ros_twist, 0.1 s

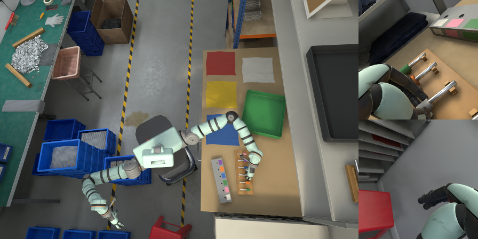R 378 -424 197, 0 0 -100, 100 0 0, 81, tips 13 -10 103, 18 89 104, 3 90 105. L 536 438 23, -5 -17 -98, -86 50 -4, 9, tips 13 -29 104, 17 -51 105, 3 -52 105. Base. Camera 565 115 1592, -38 7 -92, 47 87 -13

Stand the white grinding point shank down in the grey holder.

right_twist: {linear: {x: 0.000, y: 0.000, z: 0.000}, angular: {x: 0.00, y: 0.00, z: 0.00}}
right_gripper: {position: 0.081}
right_thumb: {thumb_x: 0.000, thumb_y: 0.000, thumb_z: 0.000}
right_index: {index_x: 0.000, index_y: 0.000, index_z: 0.000}
right_middle: {middle_x: 0.000, middle_y: 0.000, middle_z: 0.000}
left_twist: {linear: {x: 0.003, y: 0.000, z: 0.004}, angular: {x: 0.00, y: 0.00, z: 0.00}}
left_gripper: {position: 0.000}
left_thumb: {thumb_x: 0.000, thumb_y: 0.000, thumb_z: 0.000}
left_index: {index_x: 0.000, index_y: 0.000, index_z: 0.000}
left_middle: {middle_x: 0.000, middle_y: 0.000, middle_z: 0.000}
cmd_vel: {linear: {x: 0.000, y: 0.000}, angular: {z: 0.00}}
